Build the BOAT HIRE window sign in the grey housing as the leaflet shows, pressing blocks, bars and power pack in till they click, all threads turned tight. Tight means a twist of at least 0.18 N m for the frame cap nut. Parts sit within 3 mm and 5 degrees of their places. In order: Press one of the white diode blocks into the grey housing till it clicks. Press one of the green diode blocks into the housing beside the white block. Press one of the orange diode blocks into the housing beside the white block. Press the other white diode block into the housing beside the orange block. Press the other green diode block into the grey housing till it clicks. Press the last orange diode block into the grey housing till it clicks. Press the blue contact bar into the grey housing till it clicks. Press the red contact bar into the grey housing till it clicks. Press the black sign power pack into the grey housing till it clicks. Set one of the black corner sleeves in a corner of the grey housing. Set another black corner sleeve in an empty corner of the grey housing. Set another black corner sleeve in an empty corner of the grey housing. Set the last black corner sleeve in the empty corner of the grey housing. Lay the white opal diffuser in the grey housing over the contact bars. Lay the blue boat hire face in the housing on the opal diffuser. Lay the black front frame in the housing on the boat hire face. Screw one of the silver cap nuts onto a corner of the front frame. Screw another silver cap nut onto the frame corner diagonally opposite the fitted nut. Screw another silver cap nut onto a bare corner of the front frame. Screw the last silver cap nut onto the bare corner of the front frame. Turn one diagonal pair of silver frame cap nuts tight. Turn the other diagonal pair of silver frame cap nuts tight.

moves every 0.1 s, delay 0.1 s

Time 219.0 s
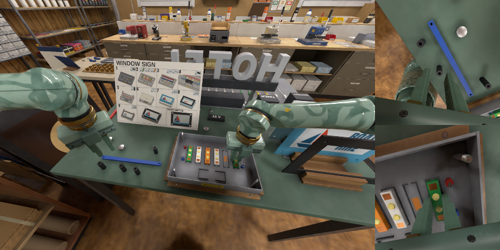C544 R548611315500600500599500486022e611535287 L436586309500600500577500564025e377518267 E500544

hold
hold
hold
R500485499 L486501508499509500513
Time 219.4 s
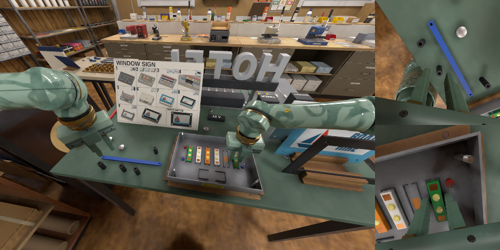C544 R548611315500600499599500486025e611535287 L436586309500600500577500564025e377518267 E500544

R500469499 L471502516499520500500
R499455499e502474494 L459503523500529500500
R500447500e502469492 L452504528501534500500
R500444500 L449504530500537501500
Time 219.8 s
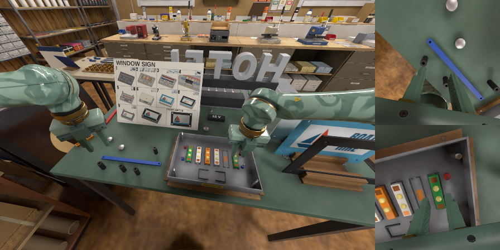C544 R548599315500600500599500486025e612529286 L425587315500600500591500542038e374523264 E500544

R500444499 L448505530500537501500
R500443499 L448504530500537501500
R500442499 L449505529500537501500
R500443499499500500500 L456511526500534501500
